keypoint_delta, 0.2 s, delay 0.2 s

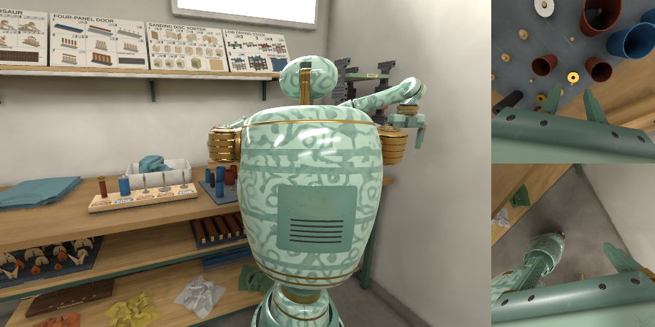R 611 178 915, 0 100 0, 100 0 -7, 110. L -13 334 1313, -1 100 0, -86 0 50, 42. Base. Camera 445, 0 26 97, 100 1 0

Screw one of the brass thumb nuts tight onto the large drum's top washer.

R500500500 L500511501500501501500501500 B500500500
